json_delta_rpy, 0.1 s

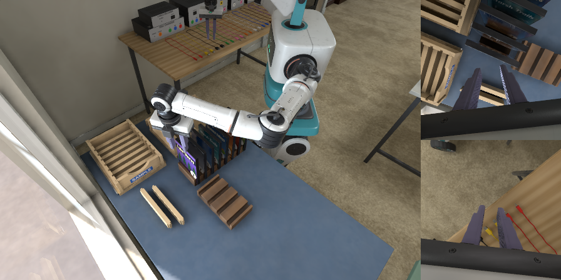R 436 -438 984, 0 1 -100, 100 -2 0, 25. L 477 438 1008, -3 -13 -99, -98 22 0, 38. Base. Camera 309 970 1693, 6 -64 -77, -100 -9 -1

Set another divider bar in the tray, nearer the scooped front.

{"base": {"forward": 19.4, "left": 0.2, "turn_left": 3.1}}
